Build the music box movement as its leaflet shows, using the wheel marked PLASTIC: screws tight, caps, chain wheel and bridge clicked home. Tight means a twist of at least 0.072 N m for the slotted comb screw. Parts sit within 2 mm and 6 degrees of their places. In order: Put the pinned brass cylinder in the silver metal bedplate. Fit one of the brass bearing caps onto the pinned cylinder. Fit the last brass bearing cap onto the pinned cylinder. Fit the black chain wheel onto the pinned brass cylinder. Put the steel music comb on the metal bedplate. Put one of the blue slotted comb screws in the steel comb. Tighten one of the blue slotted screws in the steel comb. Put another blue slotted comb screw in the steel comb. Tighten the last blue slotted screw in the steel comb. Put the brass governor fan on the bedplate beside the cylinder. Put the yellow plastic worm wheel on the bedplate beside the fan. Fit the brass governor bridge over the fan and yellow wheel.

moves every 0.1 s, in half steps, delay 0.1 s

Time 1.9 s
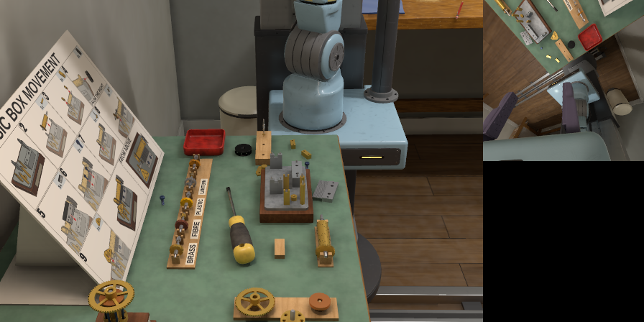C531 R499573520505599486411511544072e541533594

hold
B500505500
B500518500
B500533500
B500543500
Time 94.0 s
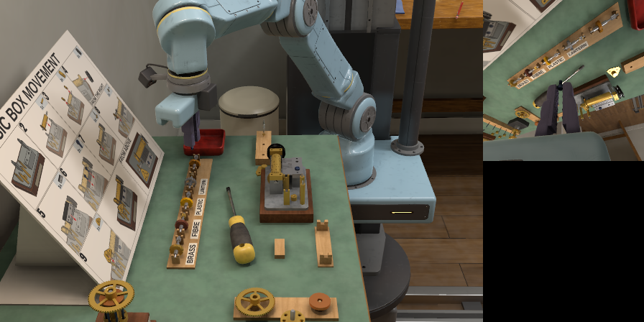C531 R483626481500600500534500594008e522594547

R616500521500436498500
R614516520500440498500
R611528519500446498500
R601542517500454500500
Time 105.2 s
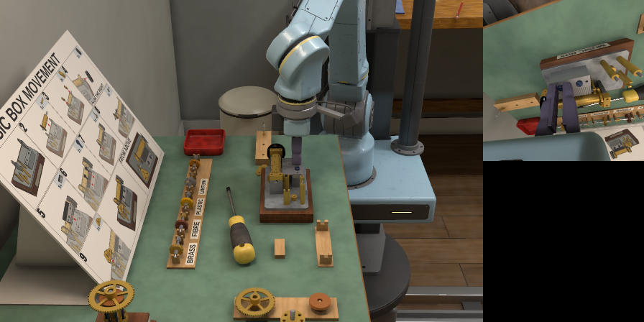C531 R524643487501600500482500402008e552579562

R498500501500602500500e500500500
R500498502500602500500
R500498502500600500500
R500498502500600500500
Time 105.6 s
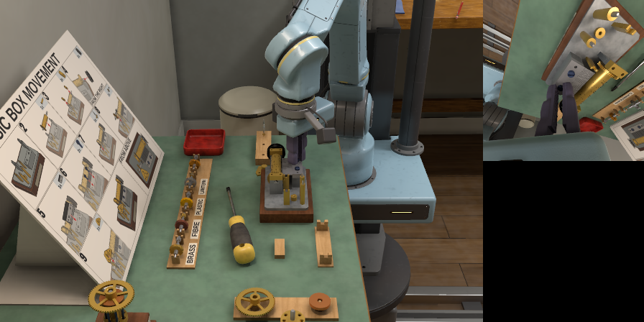C531 R523643488501600500418501442008e553579562

R499498504500602500500
R499498504498602500500
R500498502498578500500
R500498500500538500500
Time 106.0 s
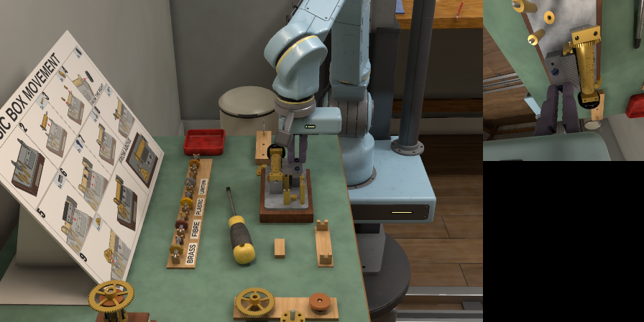C531 R523643489501600500401501513008e555578562

R500498500
hold
hold
hold
R498498500500500500514
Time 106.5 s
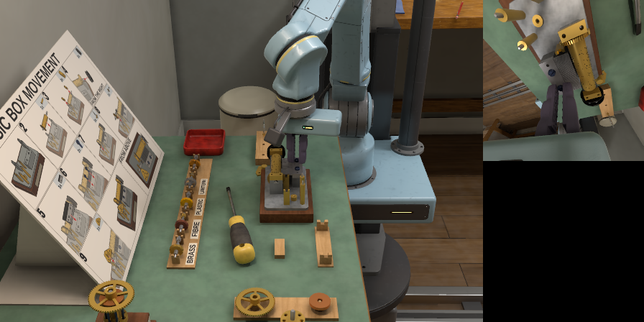C531 R523643489501600500403501522008e555578562

R496498499500492500505
R496500499500456500500
R499502498500418500500
R501500494500402500500
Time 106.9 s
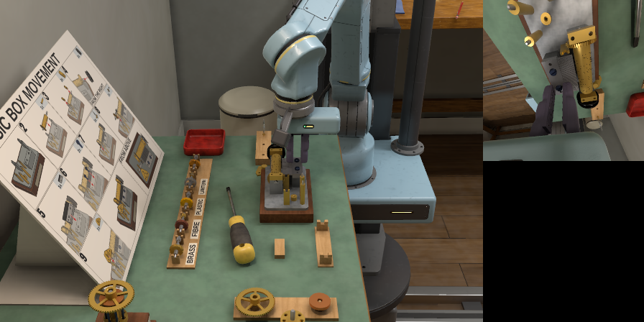C531 R523643489501600500400501499013e555579562

R501500494500400500500
R501502494500398500500
R503500497500398500500
R505500497500398500500
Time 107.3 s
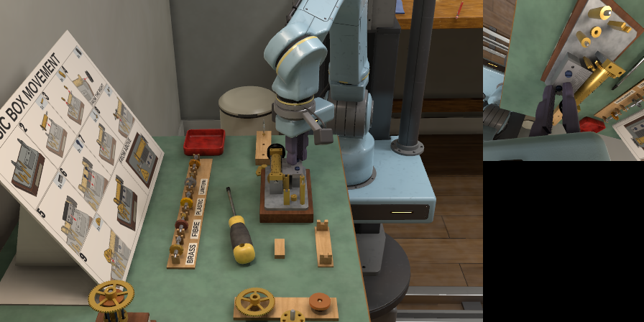C531 R523643487501600500428500430013e553579562

R507500498500398500500
R505500497500400500500
R506500500500398500500
R506500501500398500500
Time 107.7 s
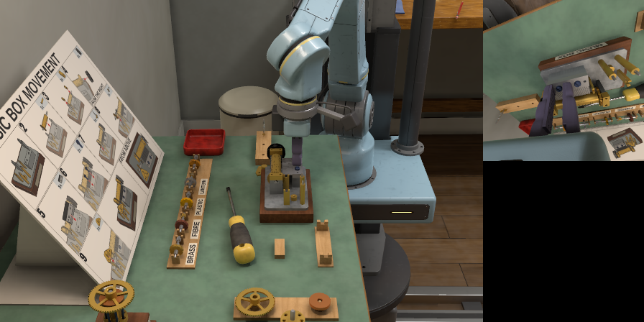C531 R524643487501600500497500400013e552579562

R506500501500398500500
R504500501500400500500
R503500503500400500500
R505500505500398500500
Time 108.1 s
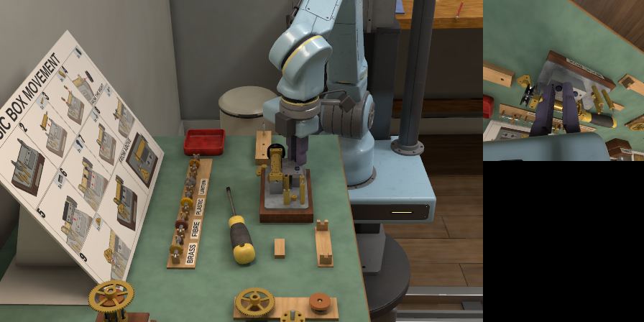C531 R525643487501600500568499426013e550579563

R503500505500398500500
R501500504500398500500
R501500504500400500500
R500500506500400500500
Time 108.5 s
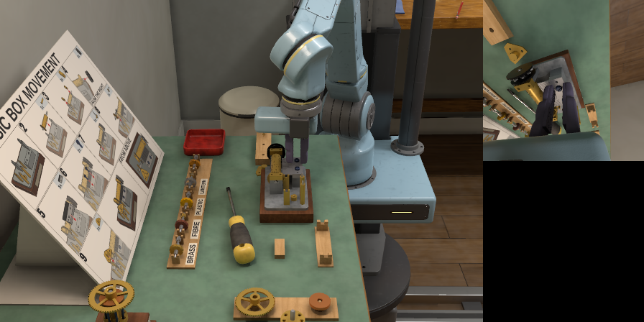C531 R526643488501600500600499494013e549578564

R499500506500400500500
R497500505498398500500
R497500505498400500500
R497500505500402500500
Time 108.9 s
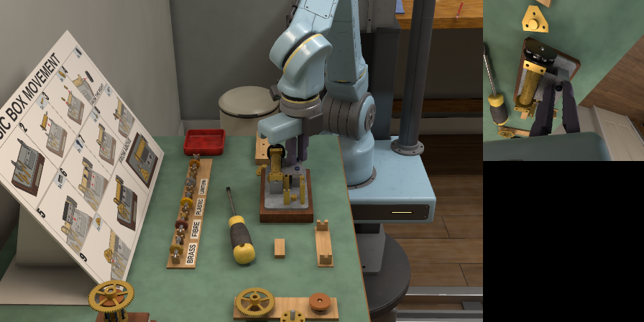C531 R525643489501600500576499565013e548578566

R495500503500402500500e486500507
R496500501498404500500
R494500500498404500500
R497500497500400500500
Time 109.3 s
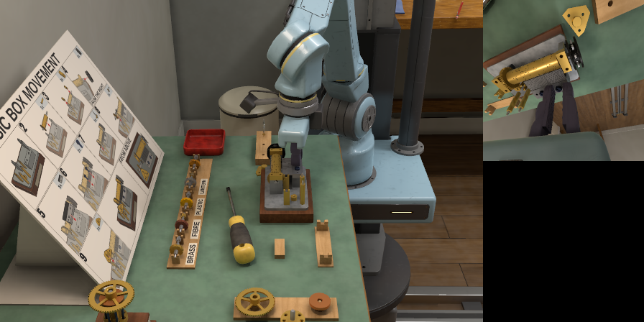C531 R524643490501600500512500599013e545578567

R495500497500412500487
R499500498500450500500
R500500500
hold
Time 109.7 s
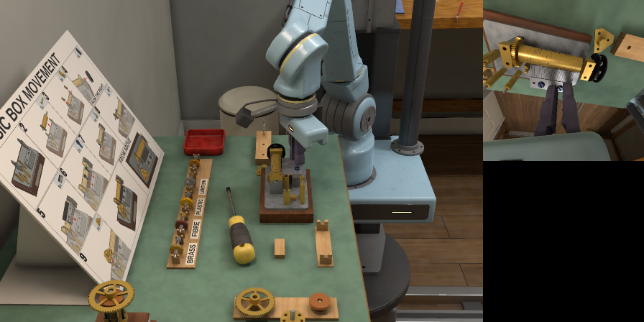C531 R524643489501600500462500593009e544578567

hold
R500500502500500500500
R500500502500512500500
R502500500500552500500
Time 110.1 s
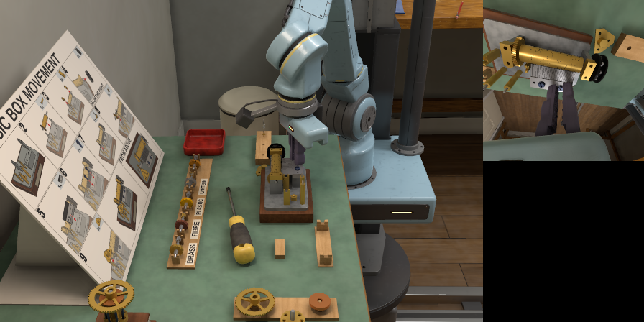C531 R524643489501600500463500593008e544578567

R504500501500588500500
R504500501500602500500
R504500499500600500500
R504500499500602500500
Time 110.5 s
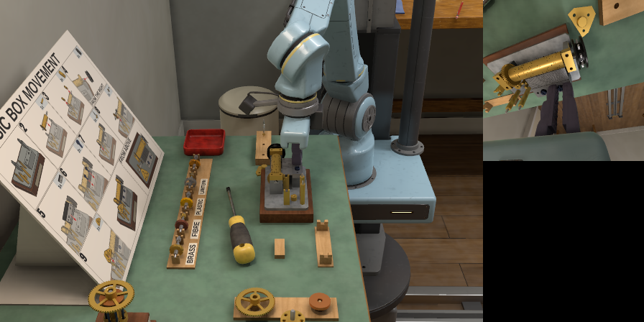C531 R524643489501600500526500597008e545578567

R504500499500602500500
R502500499500600500500
R502500499502600499500
R502500499502602499500
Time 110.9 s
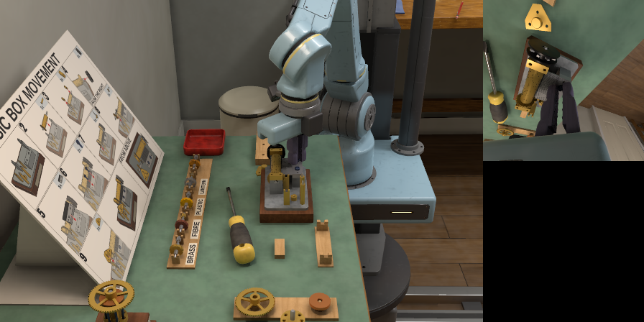C531 R525643489501600500586500552008e547578566

R502500499500602500500
R500500498500602500500
R500500498502600500500
R500500498502600499500
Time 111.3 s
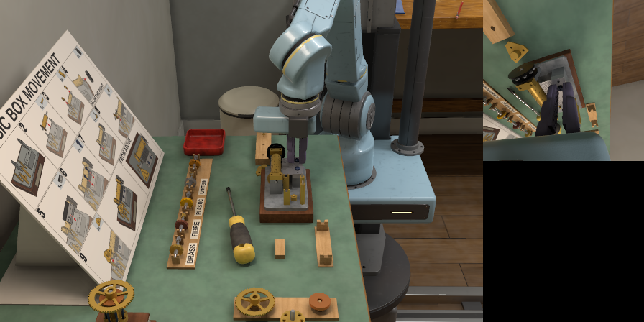C531 R525643488501600499597499477008e549578565

R500500498500602498500
R499500498500602500500
R499500498502602500500
R498500500500602498500
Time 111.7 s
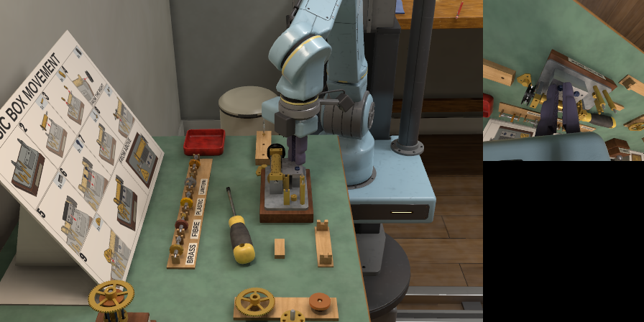C531 R525643488500600500554500416008e551578564

R498500500500602498500
R498498500500602500500
R498498501500602500500e500502500
R498498501500602500500
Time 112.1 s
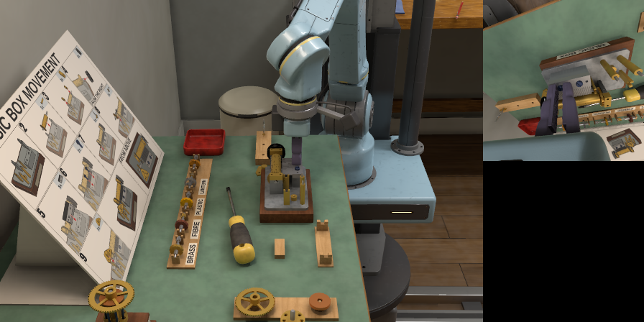C531 R524643487500600500480500402008e552579562

R498498501500602500500
R498498501500600500500
R499498504500602500500
R499498504498596500500
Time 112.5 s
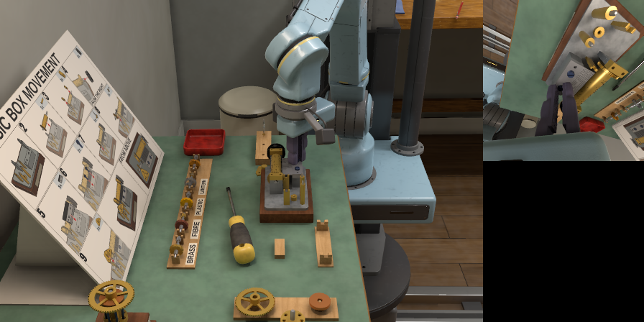C531 R523643488501600501417501444008e553579562

R500498502498564500500
hold
hold
R500498500500500500500
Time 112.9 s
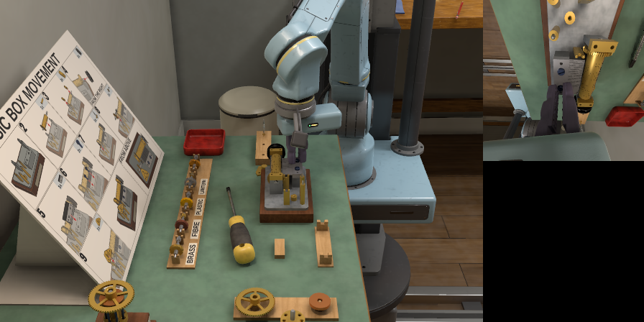C531 R523643488501600500402501479008e554579562

hold
R500498500500500500515
R498498500500500500505
R498498500500496500500
R499500498500462500500
R499502496500420500500
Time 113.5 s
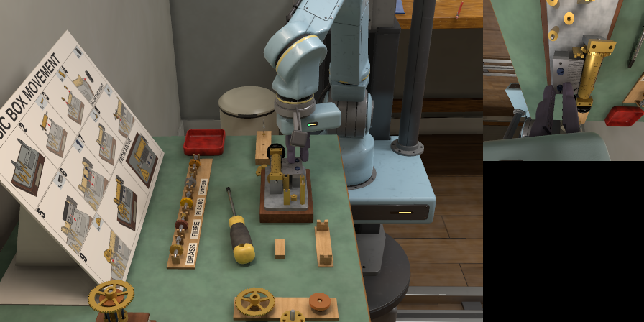C531 R523643488501600500403501478013e554579562

R501502496500402500500
R503500495500398500500
R505500497500398500500
R507500498500398500500
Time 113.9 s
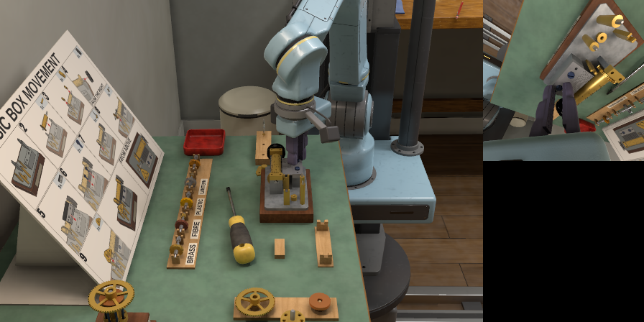C531 R523643487501600500438500422013e552579562

R506500500500398500500
R504500499500400500500
R506500500500400500500
R506500501500400500500
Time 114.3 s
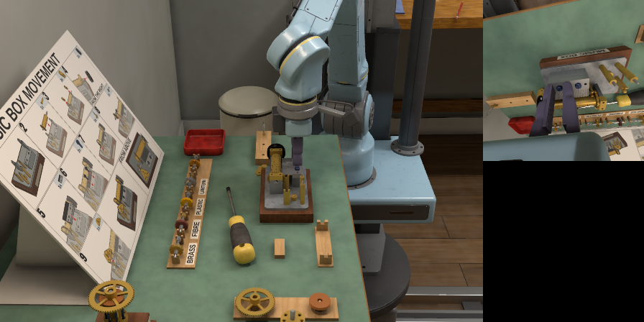C531 R524643487501600500511500401013e551579563

R505500503500398500500
R503500503500400500500
R503500505500398500500
R503500505500398502500
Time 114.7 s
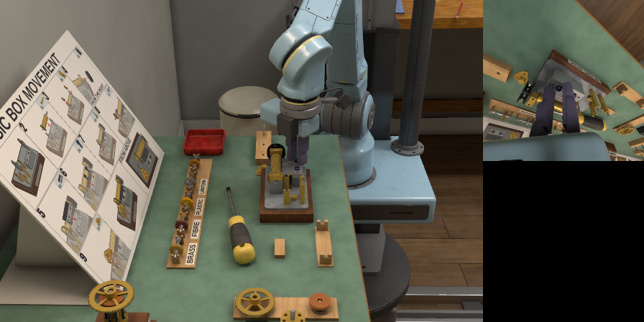C531 R525643487501600500576499435013e550579564

R503500505500398502500
R501500504500400500500
R499500506500400500500
R499500506500402500500
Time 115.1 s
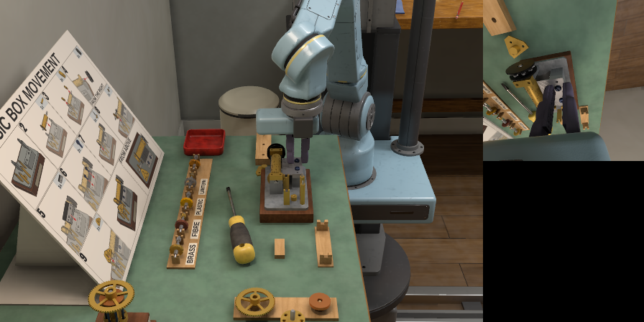C531 R526643488501600500600499507013e549578565

R499500506500402500500
R497500505500402500500
R495500503498402500500
R495500503498404500500e484500506
